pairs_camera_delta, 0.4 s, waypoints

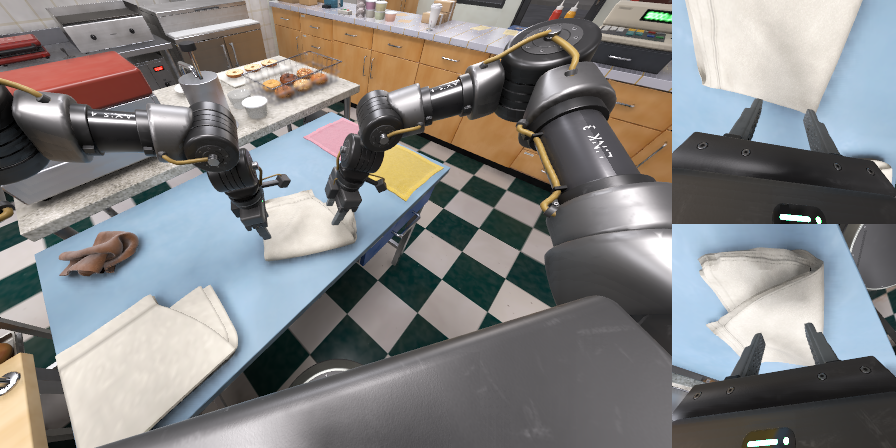R -8 -35 635, -30 54 79, 25 84 -48, 56. L -191 2 605, 2 50 87, 25 84 -49, 59. Base. Head -14 52. Camera 1422, 0 -62 -78

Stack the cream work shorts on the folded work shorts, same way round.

R: position x=+28 y=+45 z=-12 rotation rx=-1.9 ry=+0.4 rz=+0.0 grip=+2 | L: position x=+15 y=+48 z=-14 rotation rx=-2.0 ry=+0.5 rz=-0.3 | base forward=+0 left=+0 turn_left=+0.0
